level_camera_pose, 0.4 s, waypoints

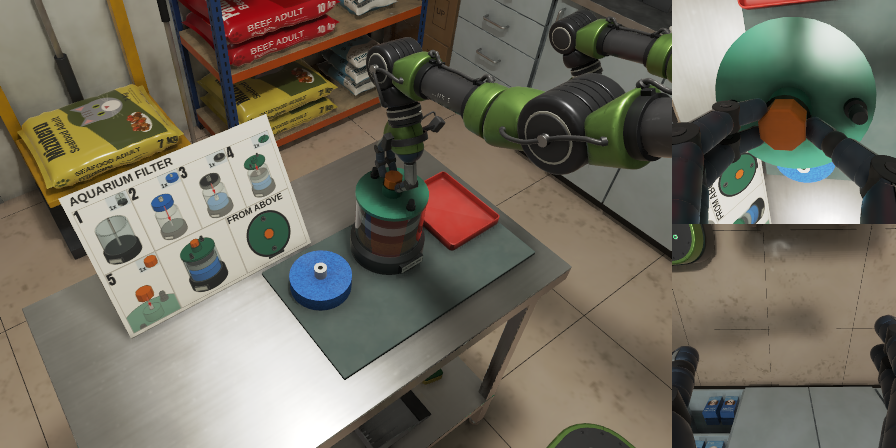R 546 828 1042, 0 100 0, -65 0 76, 126, tips 0 -75 146, 12 74 147, -12 74 147. L 114 748 803, -7 99 15, 43 17 -89, 27, tips 0 23 145, 12 -21 146, -12 -21 146. Base. Camera 966, 0 74 67, 100 0 0
R636707511500600500435500576126t500500500i500500500m500500500 L528687451493599515543517411027t500500500i500500500m500500500 B500500500

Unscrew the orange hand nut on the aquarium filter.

L528687451497598517521517404032t500503500i500497500m500497500
